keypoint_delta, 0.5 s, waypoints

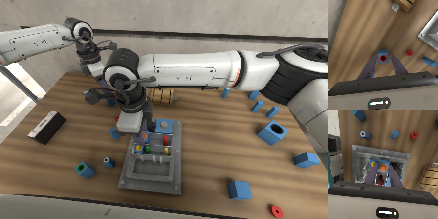R -74 407 211, 0 100 0, 9 0 100, 39. L -254 424 431, 0 100 0, 57 0 -82, 57. Base. Head 5 52. Camera 487, 0 78 62, 100 0 0

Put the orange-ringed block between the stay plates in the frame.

R500500500499500485501500515 L500500500487500519513500482 B500500500
